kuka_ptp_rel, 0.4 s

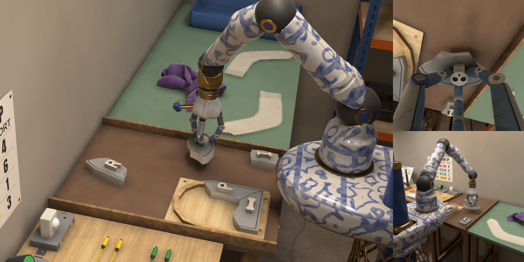R joints -16 42 -39 114 41 39 46, 463 -115 85, -1 0 -100, -11 -99 0, 32, tips 0 -24 146, 23 13 146, -19 11 146. Torso joints 580. Base. Camera 255 1440 1083, 13 -84 -53, -98 -20 9

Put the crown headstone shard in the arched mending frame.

PTP_REL {A1 -1.49, A2 -3.22, A3 1.18, A4 0.96, A5 -4.31, A6 -0.18, A7 -6.53}
GRIP(17.4)
